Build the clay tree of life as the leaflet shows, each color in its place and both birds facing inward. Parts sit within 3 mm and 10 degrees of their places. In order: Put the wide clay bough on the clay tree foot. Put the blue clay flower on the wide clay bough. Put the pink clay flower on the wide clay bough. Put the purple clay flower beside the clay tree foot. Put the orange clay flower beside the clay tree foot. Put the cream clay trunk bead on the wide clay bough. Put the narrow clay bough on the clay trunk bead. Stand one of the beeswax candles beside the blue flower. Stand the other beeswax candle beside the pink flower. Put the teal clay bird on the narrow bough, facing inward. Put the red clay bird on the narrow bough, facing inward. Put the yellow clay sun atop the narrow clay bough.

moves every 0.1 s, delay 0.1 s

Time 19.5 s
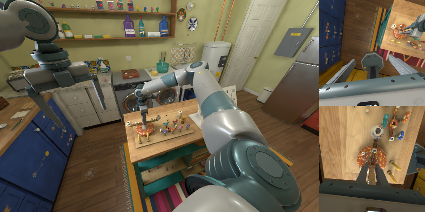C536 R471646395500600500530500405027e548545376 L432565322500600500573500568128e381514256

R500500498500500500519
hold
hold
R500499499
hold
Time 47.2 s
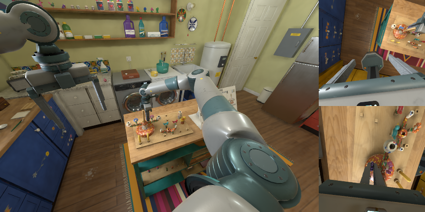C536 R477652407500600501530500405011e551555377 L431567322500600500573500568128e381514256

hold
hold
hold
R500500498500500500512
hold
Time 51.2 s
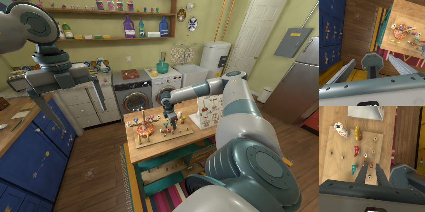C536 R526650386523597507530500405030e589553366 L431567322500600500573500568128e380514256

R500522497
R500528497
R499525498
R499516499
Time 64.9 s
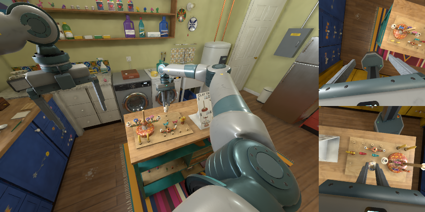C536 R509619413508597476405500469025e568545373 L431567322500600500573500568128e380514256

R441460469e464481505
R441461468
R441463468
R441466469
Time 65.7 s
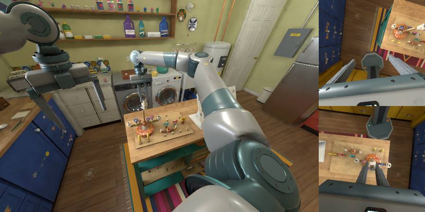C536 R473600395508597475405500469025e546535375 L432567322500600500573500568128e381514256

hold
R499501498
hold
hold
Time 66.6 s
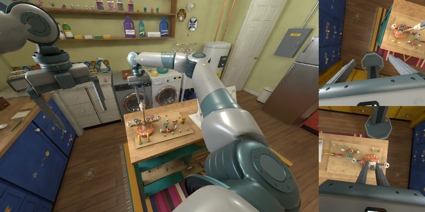C536 R472601394508597475405500469025e544536375 L432567322500600500573500568128e381514256

hold
R500499497
hold
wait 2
R500501498501501499500
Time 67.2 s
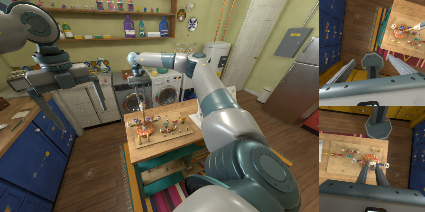C536 R472601394508597475405500469025e545536375 L432567322500600500573500568128e381514256

R501503498
R501505498
R500506499
R500509499
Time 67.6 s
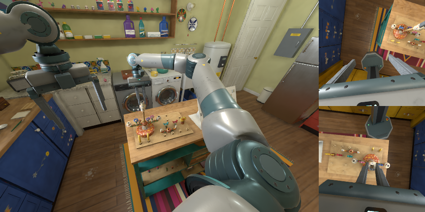C536 R472603394508597476405501470025e545536375 L432567322500600500573500568128e381514256

R500514498
R500522498e496509502
R500531498e496511502
R500541498
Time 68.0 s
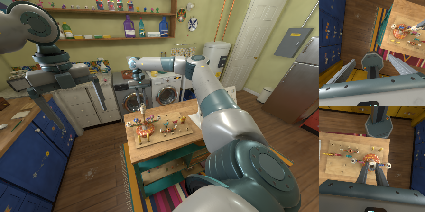C536 R472611394508597476405501470025e544539376 L432567322500600500573500568128e381514256

R500549498
R500548498
R500542498
R500528498
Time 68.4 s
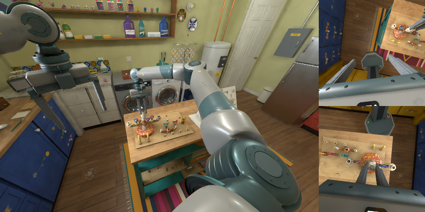C536 R472627394508597476405501470025e544546376 L432567322500600500573500568128e381514256

R500516498
R500506498
hold
hold
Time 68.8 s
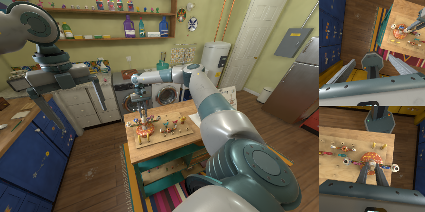C536 R472631394508597476405501470025e543548377 L432567322500600500573500568128e381514256

hold
R500500498500500500519
hold
hold
hold
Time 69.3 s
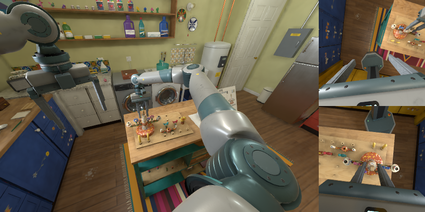C536 R472632394508597476405501470044e543548377 L432567322500600500573500568128e381514256

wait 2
R500495499
R500491499
R500484499
R501480496
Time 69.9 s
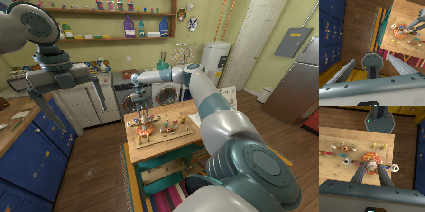C536 R472629394508597476405501470044e543547377 L432567322500600500573500568128e381514256

R506482483502500501500
R514490469504500501500
R529506460506500502500
R544522461508500503500e556505493
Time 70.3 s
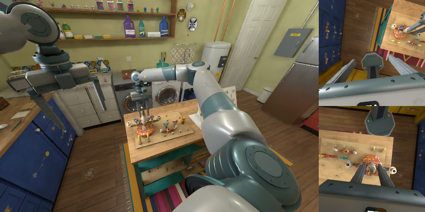C536 R476626387507598480405501470044e552545376 L432567322500600500573500568128e381514256

R556532473509500503500
R563537487509500503503
R566538503509500503500
R566538515508499503500
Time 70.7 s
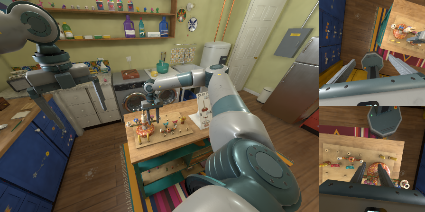C536 R496638381503600491405501470047e575550371 L432567322500600500573500568128e380514256

R563537524508499503500
R557535527507500503500
R542531522505500502500
R526526515
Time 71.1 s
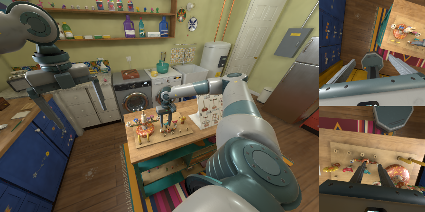C536 R515651390500600499405499470047e592556364 L431567322500600500573500568128e380514256

R512517507e501503500
Re498500502
hold
hold
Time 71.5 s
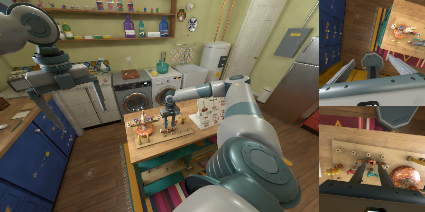C536 R518656392500600500405500470047e593557363 L431567322500600500573500568128e380515256

hold
R500499498
hold
hold
hold
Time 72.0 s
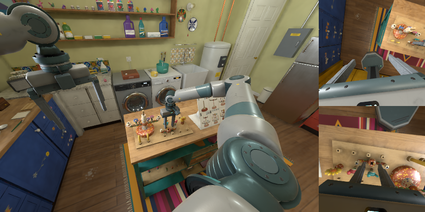C536 R518656392500600500405500470047e593557363 L431567322500600500573500568128e380515256

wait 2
R500508499e496507502
R499517499
R499522499
R499519499
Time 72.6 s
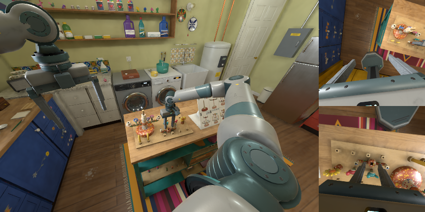C536 R518658392500600500405500470047e592558364 L431566322500600500573500568128e380514256

R500513499501500500500
hold
R501502498
hold
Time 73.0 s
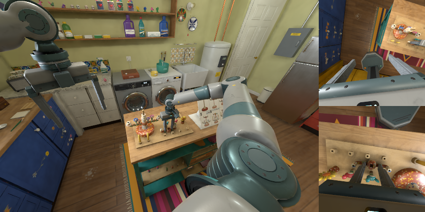C536 R518663392500600500405500469047e591559365 L431566322500600500573500568128e380514256

hold
R500499499500500500489
hold
hold
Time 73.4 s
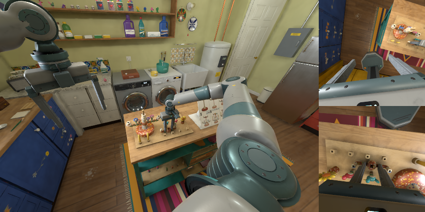C536 R518663392500600500405500470036e591559365 L431566322500600500573500568128e380514256

hold
R500499499500500500485
hold
R500500498500500500491
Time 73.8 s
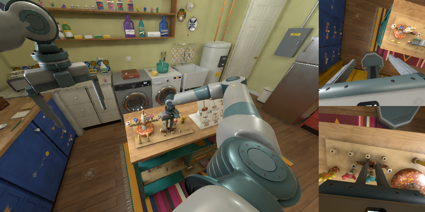C536 R518663392500600500405500470027e591559365 L431566322500600500573500568128e380514256

R500500498500500500490
R500500498500500500490
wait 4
R500497499
R500494499
R500489499
R499483498
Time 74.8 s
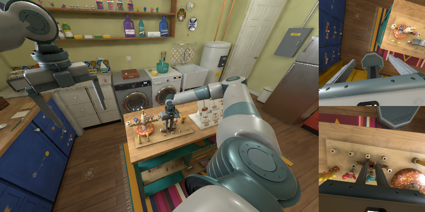C536 R518661392500600500405500470027e591559364 L431566322500600500573500568128e380514256

R495472495
R488461492
R478449489
R470441487e483482508
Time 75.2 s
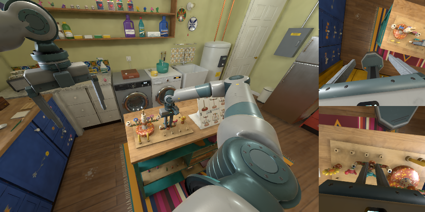C536 R515650390500600500405500470027e592557364 L431566322500600500573500568128e380514256

R462436487e474478512
R458435489e467475514
R454437492e462475515
R451438496e457473515
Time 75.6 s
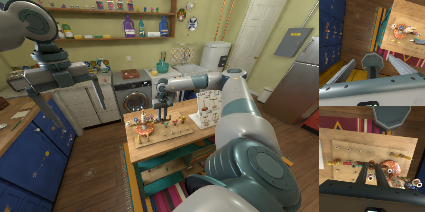C536 R501629387500600500405500470027e583549368 L431566322500600500573500568128e381514256

R448442501e450473515
R445446506e447471513
R444455513501500500500e441476512
R445465518e442482510
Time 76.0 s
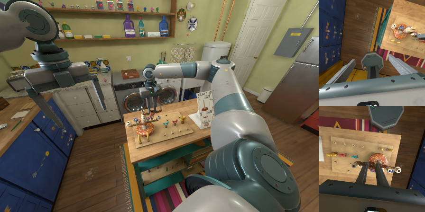C536 R483611389500600500405500470027e566539373 L431566322500600500573500568128e381514256

R458484516e454491507
R473500512
R488507506
R496505502
